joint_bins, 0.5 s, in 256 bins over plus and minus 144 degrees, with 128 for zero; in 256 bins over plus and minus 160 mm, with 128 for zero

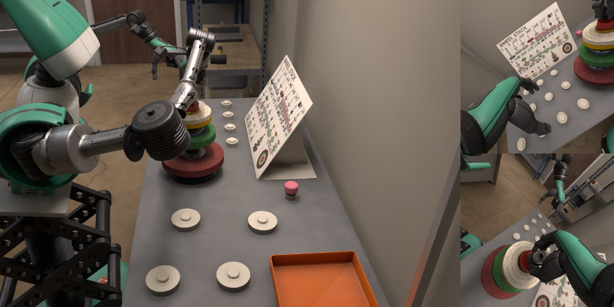R joints 119 27 -82 95 121 -70 -25, 442 60 1050, 0 -1 -100, -8 100 -1, 28, tips 15 26 124, 24 69 125, 6 69 125, -10 41 57, -22 42 52. L joints 110 106 -75 125 106 -71 9, 407 353 999, -4 -16 -99, -97 26 0, 80, tips 15 1 124, 24 -94 125, 6 -95 125, -10 -40 66, -22 -39 59. Torso joints 168. Base. Camera 299 -1087 1574, 19 82 -53, 97 -22 0

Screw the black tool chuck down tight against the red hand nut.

146 126 115 141 106 131 197 35 128 128 128 128 128 128 128 128 128 127 129 127 128 128 128 128 128 128 128 128 128 128 213 128 128 128 128 128 128 128 128 128 128 128 128 128 128 128 128 128 128 128
